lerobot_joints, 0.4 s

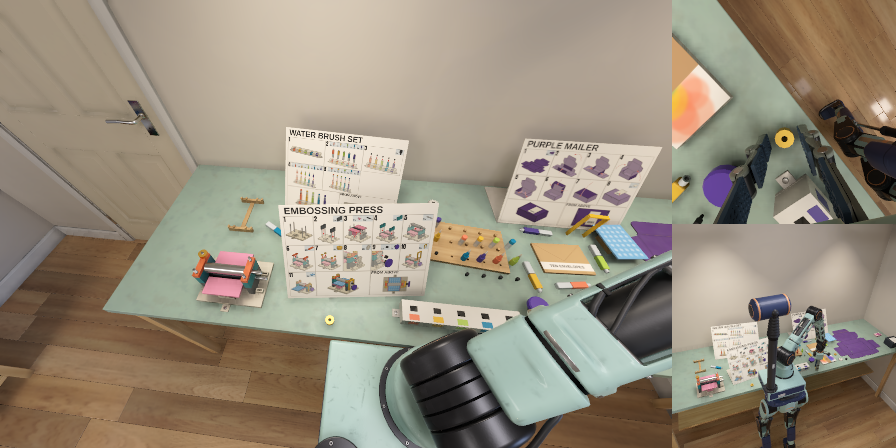R joints 64 48 -4 111 7 21 40, 204 -417 26, 0 -1 -100, -92 40 -1, 41. Torso joints 428. Base. Head 6 53. Camera -6 143 756, 60 6 -80, 11 -99 0
{"j1.pos": 63.8, "j2.pos": 47.9, "j3.pos": -3.9, "j4.pos": 110.9, "j5.pos": 7.4, "j6.pos": 20.7, "j7.pos": 40.1, "grip.pos": 30, "t1.pos": 428.3, "forward.pos": 0.0, "left.pos": 0.0, "turn_left.pos": 0.0, "pan.pos": 6.1, "tilt.pos": 53.1}

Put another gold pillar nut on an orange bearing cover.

{"j1.pos": 63.8, "j2.pos": 47.9, "j3.pos": -3.9, "j4.pos": 110.9, "j5.pos": 7.4, "j6.pos": 20.7, "j7.pos": 40.1, "grip.pos": 12, "t1.pos": 428.3, "forward.pos": 0.0, "left.pos": -0.1, "turn_left.pos": 0.0, "pan.pos": 6.0, "tilt.pos": 53.1}
